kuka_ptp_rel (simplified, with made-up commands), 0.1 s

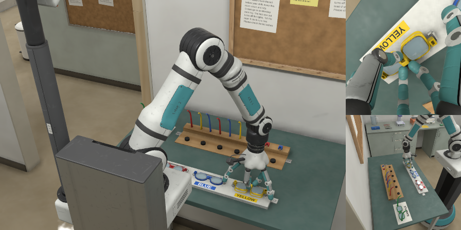R joints 33 30 121 -4 36 -24, 397 -232 46, -13 3 -99, 99 -10 -13, 17, tips 0 -15 147, 89 -29 145, 10 14 147, -10 14 146, -89 -29 145. Torso joints 731. Base. Camera -775 -559 1146, 74 40 -55, 44 -89 -5

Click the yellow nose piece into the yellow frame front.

PTP_REL {A1 0.02, A2 0.40, A3 -0.05, A4 -0.04, A5 -0.34, A6 0.03}
GRIP(1.1)
